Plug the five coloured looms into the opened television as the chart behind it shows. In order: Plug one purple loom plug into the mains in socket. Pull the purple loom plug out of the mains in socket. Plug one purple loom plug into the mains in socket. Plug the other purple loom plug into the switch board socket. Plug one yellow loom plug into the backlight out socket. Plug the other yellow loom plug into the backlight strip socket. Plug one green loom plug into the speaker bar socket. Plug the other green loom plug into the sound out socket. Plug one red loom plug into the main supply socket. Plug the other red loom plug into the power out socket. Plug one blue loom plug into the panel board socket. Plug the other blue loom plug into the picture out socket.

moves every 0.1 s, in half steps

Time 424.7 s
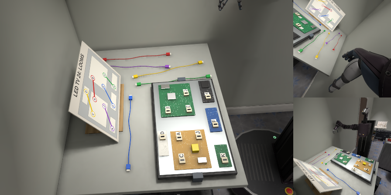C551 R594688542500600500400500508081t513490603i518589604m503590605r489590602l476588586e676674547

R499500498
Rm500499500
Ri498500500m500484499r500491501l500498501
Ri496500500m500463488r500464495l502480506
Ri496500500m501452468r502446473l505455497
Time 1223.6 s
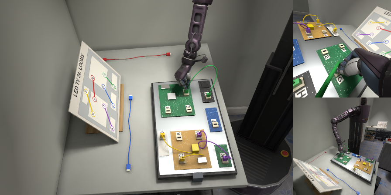C551 R532735454525594477416510446000t513533605i514544606m505538552r492536547l482535543e557637509

R504514501
hold
R506516500
R506516500
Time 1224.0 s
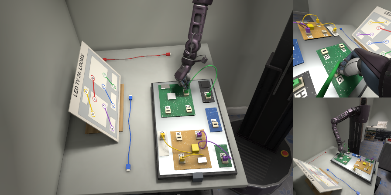C551 R532736454525594477416510446000t513533605i514544606m505538552r492536547l482535543e557638509

R506516502
R506516502
hold
hold
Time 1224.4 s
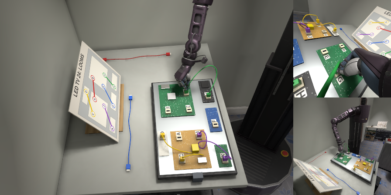C551 R532736453525594477416510447000t513533605i514544606m505538552r492536547l482535543e558638509

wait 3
R508518502
hold
R510520503
R506516502
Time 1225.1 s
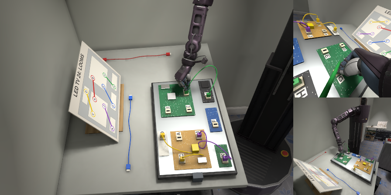C551 R533737454525594477416510447000t513533605i514544606m505538552r492536547l482535543e558639509

hold
R507516504
hold
hold
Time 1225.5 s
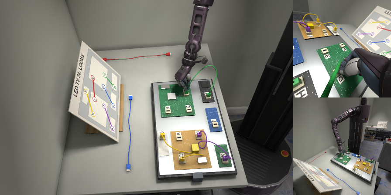C551 R533737454525594477416509446000t513533605i514544606m505538552r492536547l482535543e558639509

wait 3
R508514502
R506510502
R504504499
R505498497
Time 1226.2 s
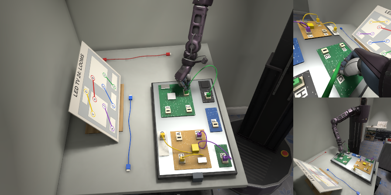C551 R533737454526594478416510447000t513533605i514544606m505538552r492536547l482535543e558638509

R503494497
R503492497
Rt501519493i503481492
Rt502521492i504479491
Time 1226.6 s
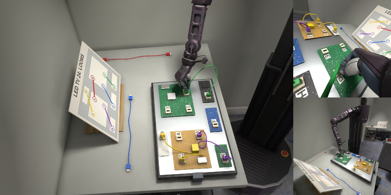C551 R533736453526594478416511447000t513533605i514544606m505538552r492536547l482535543e557637509

Rt502522491i504478490
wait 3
R502498499
hold
hold
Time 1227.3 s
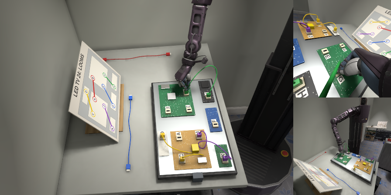C551 R533736453526594478416510447000t512533605i514544606m505538552r492536547l482535543e557637509

hold
Rt502520492i504480491
Rt501511495i502489495m500499503r500499503l501499502
Rt501498498i500503499m500500506l500499503
Rt500491499i499509499m500499508r500498507l501498506
Rt501490500i499510500m500500504l500499503
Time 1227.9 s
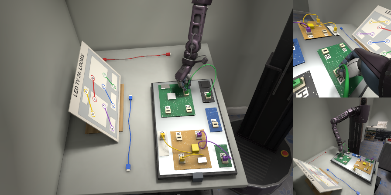C551 R533736453526594478416510447002t512529604i513550605m505537559r492534552l482533547e557637509

Rt500491500i499508499m500500502r500500503
Rt500497500i499503500m500500502r500500502l500500501
Rr500500502
Rl500499502
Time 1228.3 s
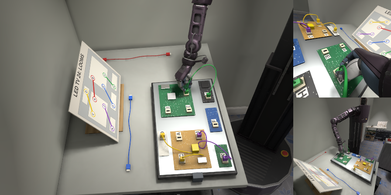C551 R533736453526594478416510447009t513524604i513555605m505537561r492534555l482533549e557637509

Ri500499500m500500501l500500501
Rl500500501
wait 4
Re512508508
hold
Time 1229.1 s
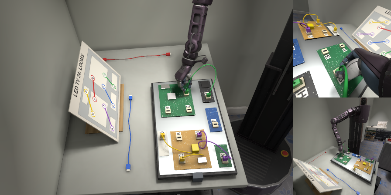C551 R533736453526594478416511447009t513524604i513554605m505537562r492534556l482533550e558638510

Re514512508
hold
Re516512509
hold
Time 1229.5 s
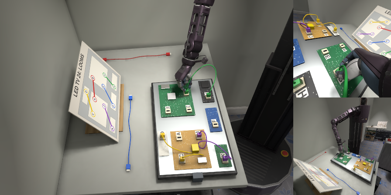C551 R533736453526594478416511447009t513524604i513554605m505537562r492534556l482533550e560640511

Re517512507
hold
Re519514508
Re520518508
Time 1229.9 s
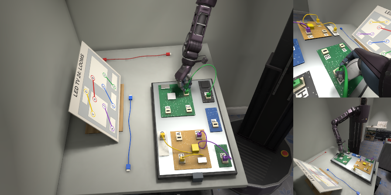C551 R533736453526594478416511447009t513524604i513554605m505537562r492534556l482533550e563642513

Re525520508
Re529522507
Re538530507
Re548540506
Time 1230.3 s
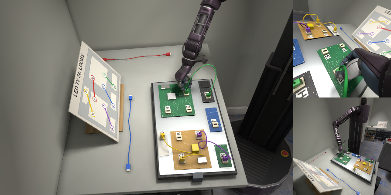C551 R533736453526594478416511447009t513524604i513554605m505537562r492534556l482533550e570647515

R501498498t500499500i500501500e543534504
R498494499e522516503
R495486503e501494504
R490478505e489478509
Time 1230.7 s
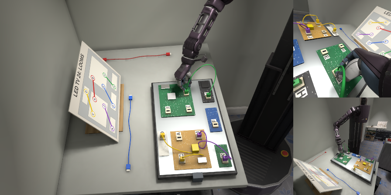C551 R532734454526594478416511447010t512523604i513555605m505537562r492534556l482533550e576651516

R482466511
R473454519
R463446524
R451440529e465436512
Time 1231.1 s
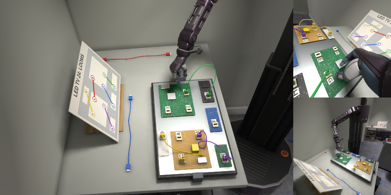C551 R525724459526594478416510447010t512523604i513555605m505537562r492534556l482533550e570641519

R440438532500502500500e476450510
R431440534498506501500
R424450529498514501500
R417462525495524503500
